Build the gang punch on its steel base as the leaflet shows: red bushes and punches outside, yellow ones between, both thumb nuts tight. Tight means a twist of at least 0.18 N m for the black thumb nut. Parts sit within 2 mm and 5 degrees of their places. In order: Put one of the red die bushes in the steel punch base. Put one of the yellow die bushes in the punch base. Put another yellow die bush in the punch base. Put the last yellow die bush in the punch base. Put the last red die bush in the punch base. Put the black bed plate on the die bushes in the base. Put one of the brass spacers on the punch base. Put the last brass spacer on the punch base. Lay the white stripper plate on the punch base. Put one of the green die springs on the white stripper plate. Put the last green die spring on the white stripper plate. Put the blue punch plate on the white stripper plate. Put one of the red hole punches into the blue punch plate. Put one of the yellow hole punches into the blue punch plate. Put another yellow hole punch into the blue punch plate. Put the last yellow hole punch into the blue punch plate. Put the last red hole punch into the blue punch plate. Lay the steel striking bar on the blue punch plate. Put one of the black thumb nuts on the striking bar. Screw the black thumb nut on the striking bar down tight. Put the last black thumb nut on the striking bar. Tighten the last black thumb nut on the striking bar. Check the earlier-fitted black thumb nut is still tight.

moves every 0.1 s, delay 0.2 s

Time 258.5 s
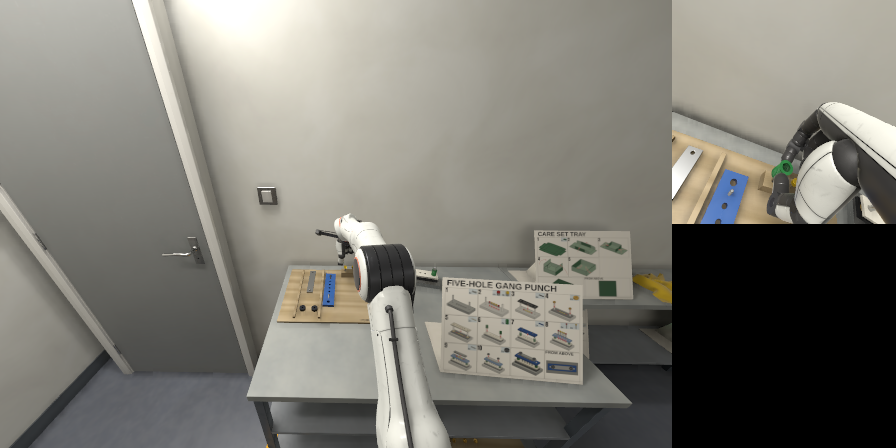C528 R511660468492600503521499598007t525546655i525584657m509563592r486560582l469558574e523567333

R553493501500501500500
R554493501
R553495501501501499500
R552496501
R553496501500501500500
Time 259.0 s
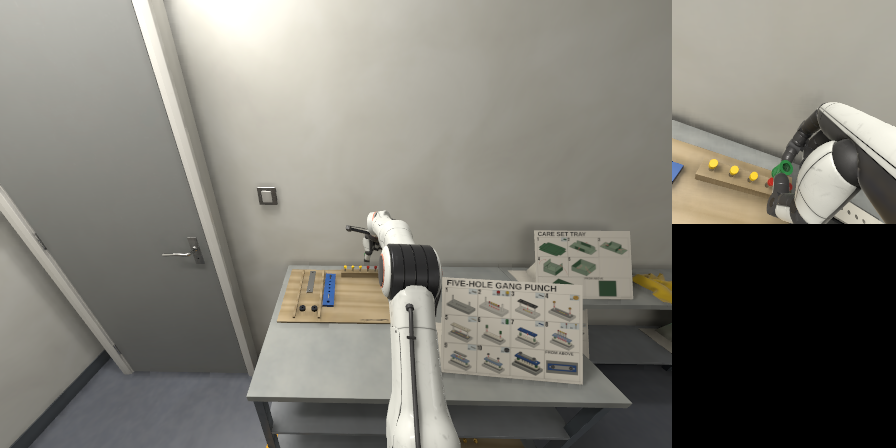C528 R540656469492600503522499598007t525546655i525584657m509563592r486560582l469558574e535567333

R553496502500501500500
R550499502501501500500
R545504501
R531509500
R514513500
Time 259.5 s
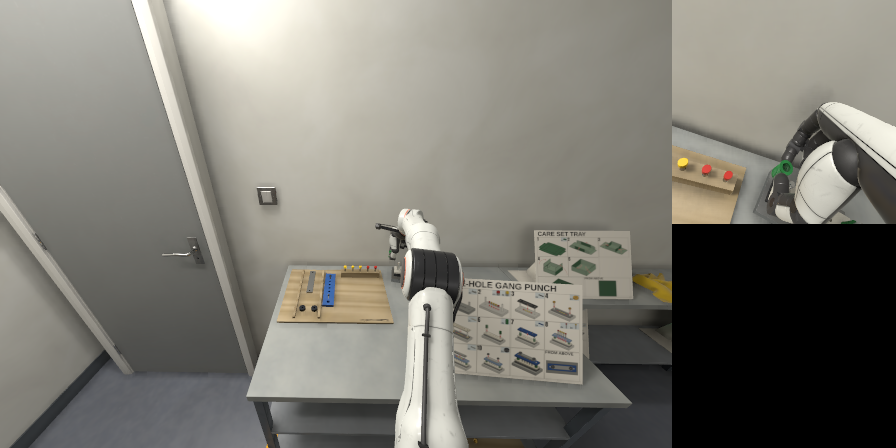C528 R569655470492600503523499597007t525546655i525584657m509563592r486560582l469558574e546573336

R504510499
R500503499
hold
hold
hold
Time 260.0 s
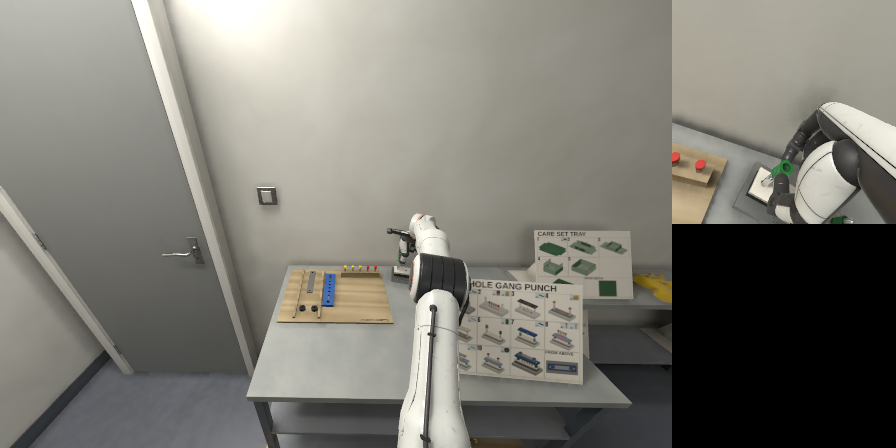C528 R578660471492600504524498597007t525546655i525584657m509563592r486560582l469558574e550576338

hold
hold
R498499498
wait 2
R499498499
hold
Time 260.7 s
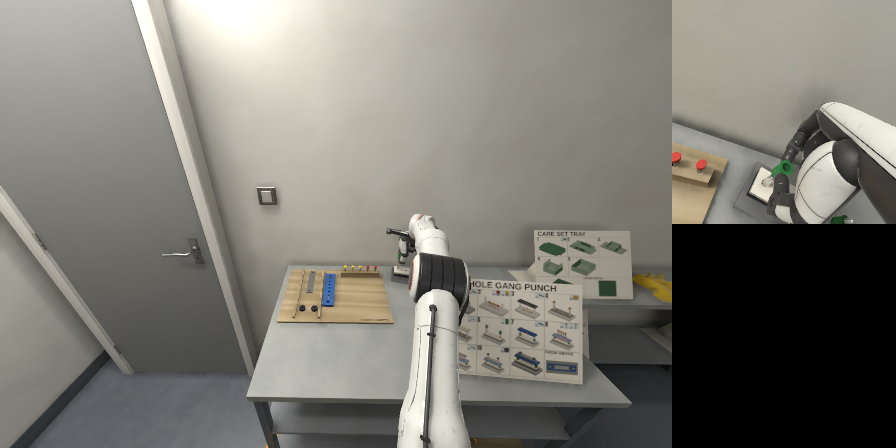C528 R578660471492600504524498597007t525546655i525584657m509563592r486560582l469558574e550576338

R499499499
R499500499499500500500
R498501499
R499502499
R500501499
R500501500
hold
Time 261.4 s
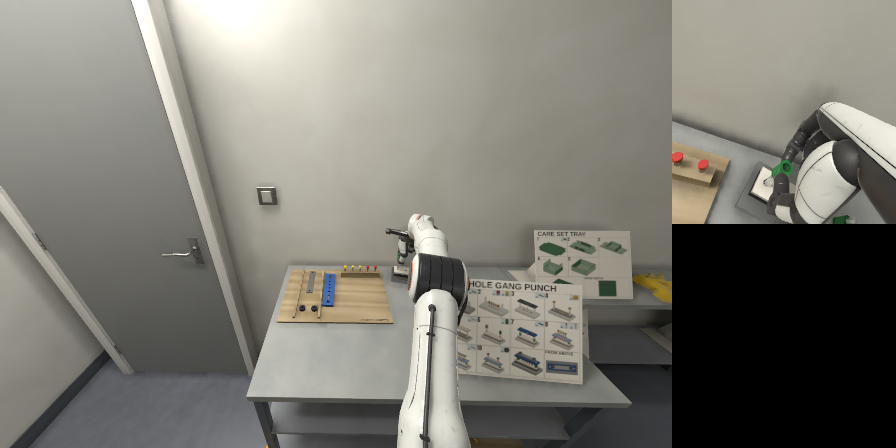C528 R577661471492600503524499597007t525546655i525584657m509563592r486560582l469558574e550577338

R499500499
R499500498
R499500497
R500500497
R501500499
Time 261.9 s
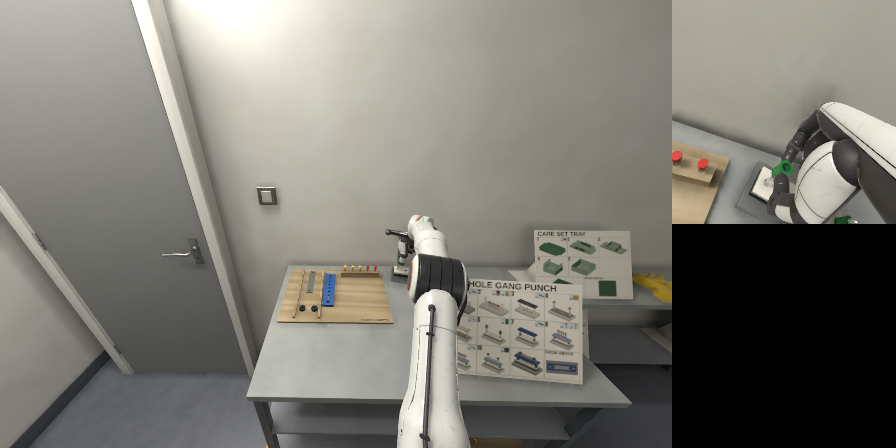C528 R577662471492600503524499597007t525546655i525584657m509563592r486560582l469558574e550577338

R501501500
R499501500
hold
R499499499
R499500498
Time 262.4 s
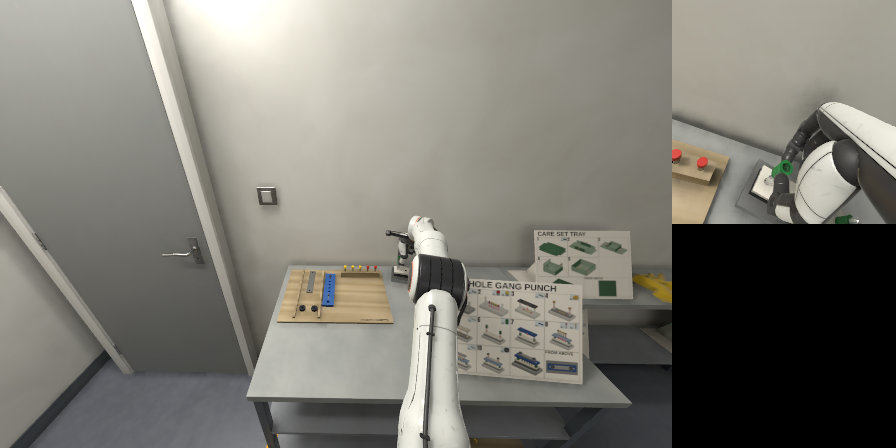C528 R578663471492600503524499597007t525546655i525584657m509563592r486560582l469558574e550578339

hold
hold
R500504499500501500500
R500510499
R499513499
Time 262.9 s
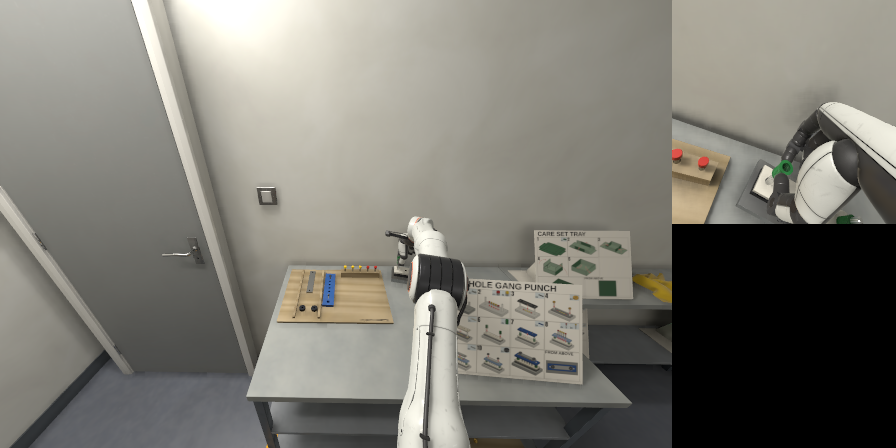C528 R577664471492600503524499597007t525546655i525584657m509563592r486560582l469558574e550577339

R499512499t500504498
R499512498
R499512498
R500508499
R500504499
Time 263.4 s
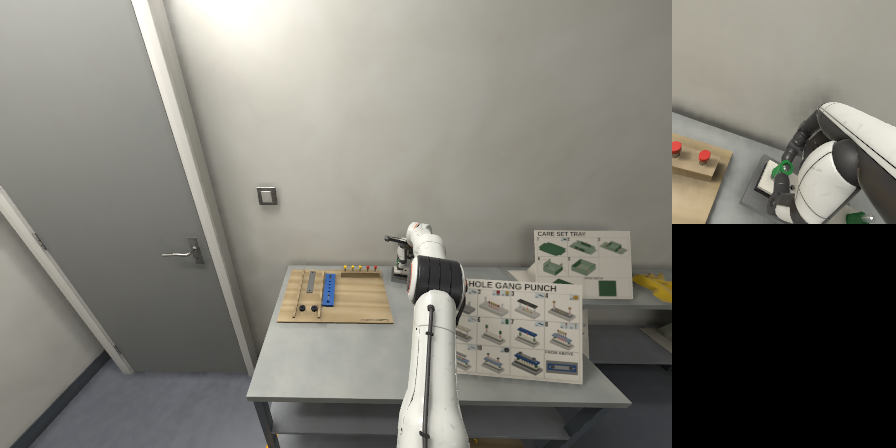C528 R577671471492600503525499597006t524546654i525584657m509563592r486560582l469558574e550579340

R499501499
hold
hold
Rt500503499i501497499
Rt500501500i500499500
